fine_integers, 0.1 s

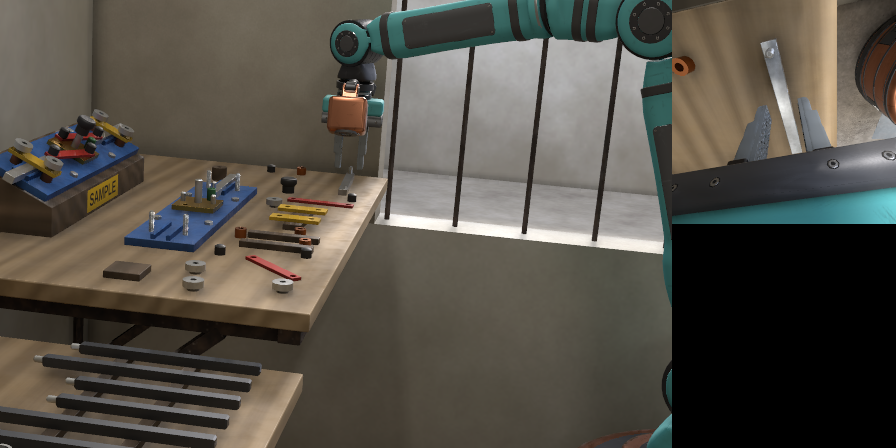R 747 -175 45, 0 0 -100, -99 -16 0, 31. Camera 250 1839 447, 24 -94 -24, -96 -26 7
74744,-17499,4530,-23886,20348,11,3051

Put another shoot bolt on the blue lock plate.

74816,-17340,4093,-23887,20345,8,3051
